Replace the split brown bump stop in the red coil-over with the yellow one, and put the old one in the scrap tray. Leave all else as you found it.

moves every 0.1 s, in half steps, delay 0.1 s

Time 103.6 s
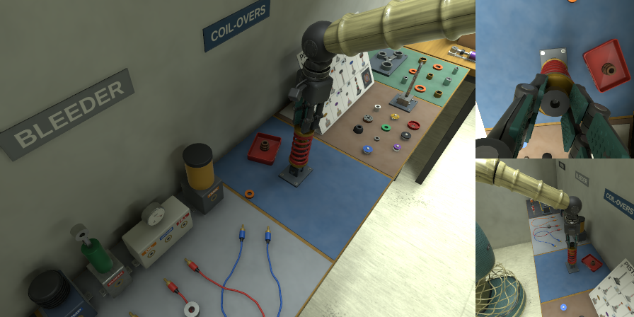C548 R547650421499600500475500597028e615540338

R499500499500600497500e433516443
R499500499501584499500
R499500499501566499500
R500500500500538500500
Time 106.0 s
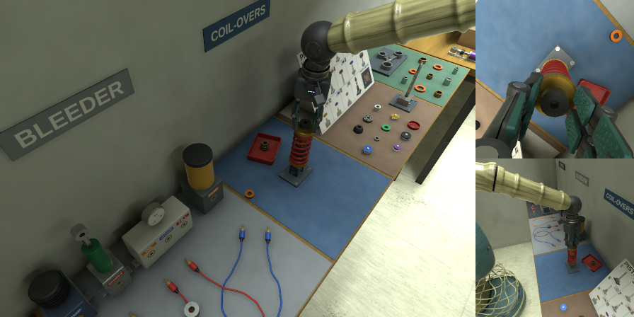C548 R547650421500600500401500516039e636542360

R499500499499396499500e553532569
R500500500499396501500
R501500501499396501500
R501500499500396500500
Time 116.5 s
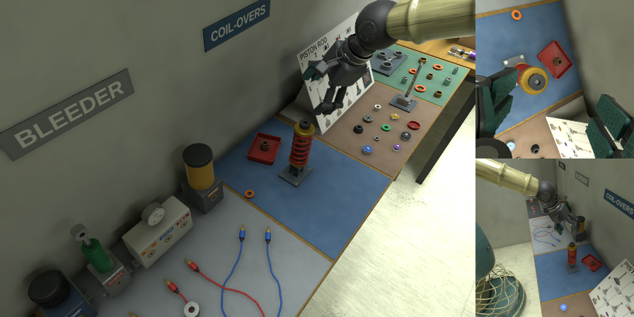C548 R550626418470590531482462591088e639526317

done
